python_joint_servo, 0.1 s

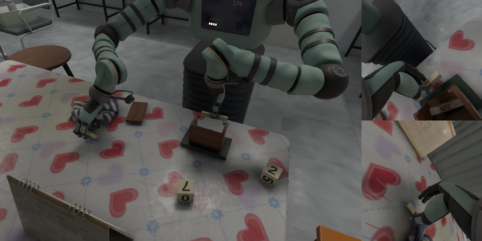R joints 54 47 -43 92 55 -100 83, 606 -272 38, -5 -23 -97, 98 -19 0, 40, tips 12 13 105, 18 66 105, 3 66 106. L joints 71 37 -58 109 127 -126 -46, 416 72 84, 41 5 -91, 90 11 42, 10, tips 13 -29 104, 18 -51 106, 3 -52 105. Torso joints 185. Base. Camera 963 171 530, -70 -28 -66, -39 92 3
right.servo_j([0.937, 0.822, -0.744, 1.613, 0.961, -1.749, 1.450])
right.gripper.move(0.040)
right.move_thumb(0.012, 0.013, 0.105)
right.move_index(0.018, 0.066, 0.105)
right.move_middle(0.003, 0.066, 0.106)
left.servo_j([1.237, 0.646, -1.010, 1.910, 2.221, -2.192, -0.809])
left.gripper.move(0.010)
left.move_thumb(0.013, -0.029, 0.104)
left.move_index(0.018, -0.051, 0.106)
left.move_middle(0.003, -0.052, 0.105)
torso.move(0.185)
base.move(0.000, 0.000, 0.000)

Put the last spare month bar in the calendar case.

right.servo_j([0.935, 0.821, -0.746, 1.612, 0.958, -1.747, 1.450])
right.move_index(0.018, 0.065, 0.105)
left.servo_j([1.177, 0.613, -1.004, 1.860, 2.142, -2.195, -0.863])
left.gripper.move(0.000)
left.move_thumb(0.014, -0.040, 0.101)
left.move_index(0.018, -0.044, 0.103)
left.move_middle(0.003, -0.049, 0.104)
